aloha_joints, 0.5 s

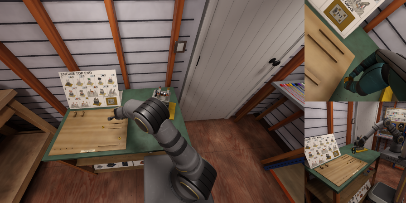R joints -46 42 -2 97 -63 27 99, 470 318 68, 0 0 -100, 100 1 0, 2, tips 13 28 105, 13 49 106, 6 37 53. Torso joints 578. Base. Camera 17 155 746, 65 -4 -76, -6 -100 0
[-0.806, 0.740, -0.031, 1.687, -1.094, 0.469, 1.726, 0.03, 0.013, 0.028, 0.105, 0.013, 0.049, 0.106, 0.006, 0.037, 0.053, 0.578, 0.000, 0.000, 0.000]

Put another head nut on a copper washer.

[-0.349, 0.376, 0.145, 1.906, -0.830, 0.356, 1.071, 0.00, 0.014, 0.039, 0.102, 0.014, 0.039, 0.102, 0.006, 0.037, 0.053, 0.578, 0.000, 0.000, 0.000]
